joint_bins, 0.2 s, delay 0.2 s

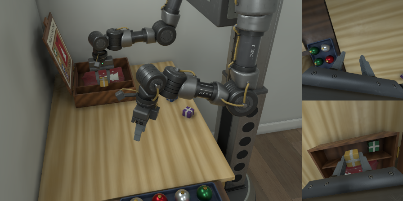R joints 14 -2 -1 83 -12 -98 -75, 501 -220 872, 0 0 -100, 100 -1 0, 38. L joints -1 8 -8 117 23 -104 -42, 423 279 952, 21 0 -98, -49 -87 -10, 44. Torso joints 944. Base. Camera 545 1004 1610, -18 -79 -58, -97 24 -2

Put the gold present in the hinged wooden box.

131 130 125 113 129 142 130 81 128 128 128 128 128 128 128 103 128 128 128 128
